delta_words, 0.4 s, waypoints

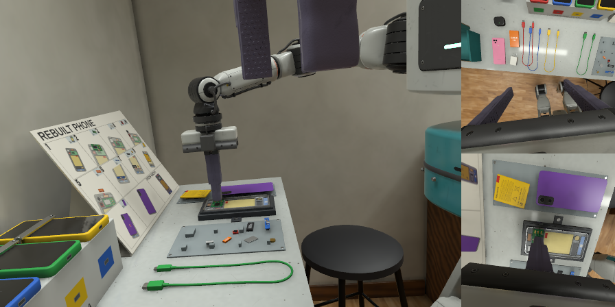R -64 271 793, 0 100 0, 100 0 -10, 0. L 35 -12 227, 0 100 0, -16 0 99, 128. Camera 313, -2 21 98, 99 11 0

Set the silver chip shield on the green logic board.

R right 35 up 15 near 89 cw 22 open 32 L right 1 tipaway 0
